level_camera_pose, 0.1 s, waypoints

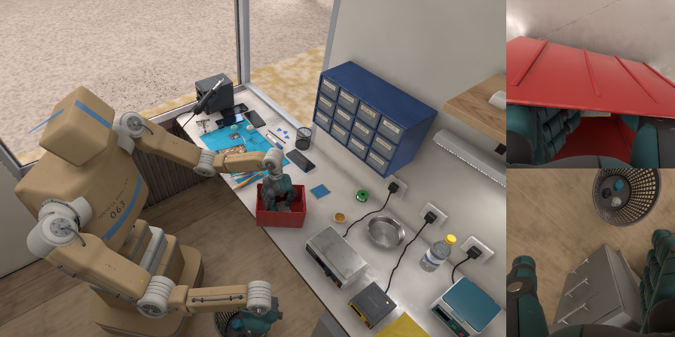R 13 1213 346, 0 100 0, 19 0 98, 156, tips 0 -96 181, 43 93 184, 14 93 184, -14 93 184, -43 93 184. L 117 1160 835, 16 98 -9, 97 -13 22, 34, tips 0 32 181, 43 -28 184, 14 -28 184, -14 -28 184, -43 -28 184. Camera 1213, 0 74 67, 100 1 0
R503803337500600500519500598156t500500500i500500500m500500500r500500500l500500500 L529790459516598491597487522034t500500500i500500500m500500500r500500500l500500500

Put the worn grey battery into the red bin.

L529791459516598490597486522019t500487496i500506498m500506498r500506498l500506498
